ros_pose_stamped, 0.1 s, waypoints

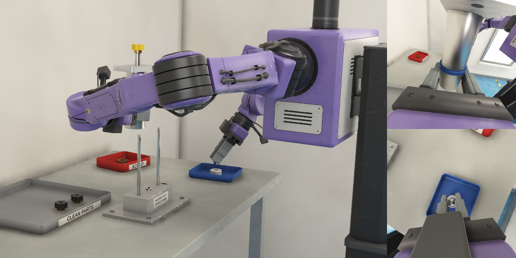R 446 -251 878, 45 36 -82, 63 -78 0, 20. L 441 208 1080, 7 -98 -17, -100 -7 -1, 50. Base. Camera -411 1482 1348, 47 -86 -19, -88 -48 3
right_pose: {position: {x: 0.4464, y: -0.2515, z: 0.8784}, orientation: {x: -0.900, y: -0.317, z: -0.284, w: 0.100}}
right_gripper: {position: 0.0200}
left_pose: {position: {x: 0.4408, y: 0.2085, z: 1.0805}, orientation: {x: 0.559, y: -0.523, z: 0.473, w: 0.435}}
left_gripper: {position: 0.0498}
base: {forward: 0.0000, left: 0.0000, turn_left: 0.000}

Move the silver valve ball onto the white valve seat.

right_pose: {position: {x: 0.4454, y: -0.2521, z: 0.8747}, orientation: {x: -0.900, y: -0.316, z: -0.283, w: 0.099}}
right_gripper: {position: 0.0121}
left_pose: {position: {x: 0.4403, y: 0.2087, z: 1.0835}, orientation: {x: 0.559, y: -0.522, z: 0.474, w: 0.436}}
left_gripper: {position: 0.0397}
